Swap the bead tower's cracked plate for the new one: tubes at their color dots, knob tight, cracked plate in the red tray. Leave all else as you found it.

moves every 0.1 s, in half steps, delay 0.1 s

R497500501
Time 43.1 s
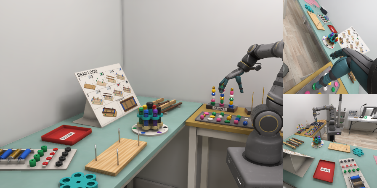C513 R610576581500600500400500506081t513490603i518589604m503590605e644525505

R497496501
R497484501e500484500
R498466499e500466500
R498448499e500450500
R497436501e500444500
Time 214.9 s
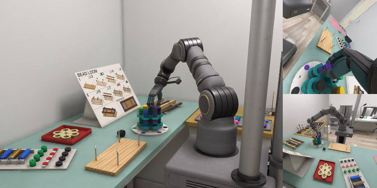C513 R517594570500600500430500429017t513523604i518553605m504554605e547520519

hold
Rm500495498
Rt501511497
hold
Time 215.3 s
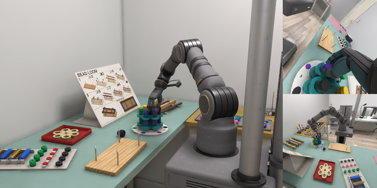C513 R517597570500600500430500429016t513524604i518553605m503554605e547521519

R498500499t501509498i499494498m500496499
Rt500505499i500497499m500498499
Rt500501500i501500500m501500500
Rt500499500i500501500m500501500
Rt500499500i500502500m500502500
R500484500t500498500i500502500m500503500
R500456500t500497500i500503500m500503500
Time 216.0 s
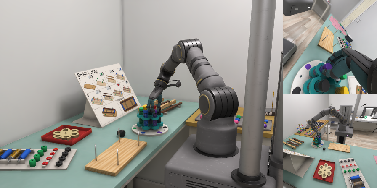C513 R517597569500600500430500429020t513522605i518554605m503555605e547521519

R487432495507498504500t500492500i500509500m500508500
R463428484516496513500t500489500i499512500m500511500
R436450471523494520500t500491500
R414488461528492524500e489454450
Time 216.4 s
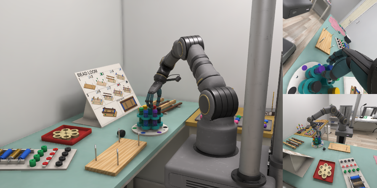C513 R515588569498600503431501428034t513516605i518562605m503562605e548517516

R402524457529492525500
R398546457528490527500m500501500
R400556458528490527500
R403564460528490527500
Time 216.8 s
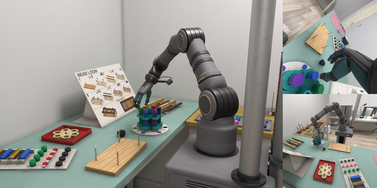C513 R499589563483597519434503425044t513511605i517568605m503568605e546510508

R413574463528492527500
R424586467527492529500
R448594471525490525500e516530541
R470582479522490522500e566542566
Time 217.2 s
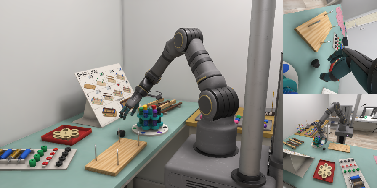C513 R483601557466588533437505422045t513510605i517568605m503568605e543511508

R486564488521492521500e610556582
R491530500517494519500e614556570
R493506505512498516500
hold
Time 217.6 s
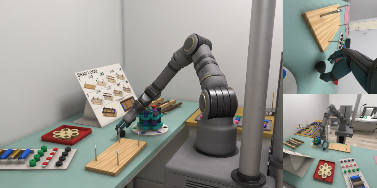C513 R479613554455579541441507420045t513510605i517568605m503568605e557519520

R497498501
hold
hold
R498518499
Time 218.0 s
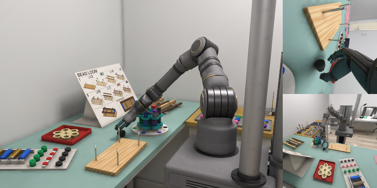C513 R478613555452576543440507420045t513510605i517568605m503568605e562522522

R498534499e508528518
R498540499e512536523
R500534500e513534521
R500522500e509522512
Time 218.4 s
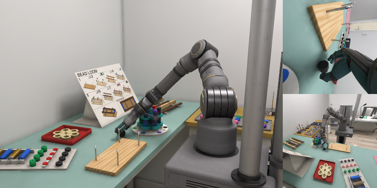C513 R478617555451576543441507420045t513510605i517568605m503568605e562525524

Re503510506
hold
hold
hold
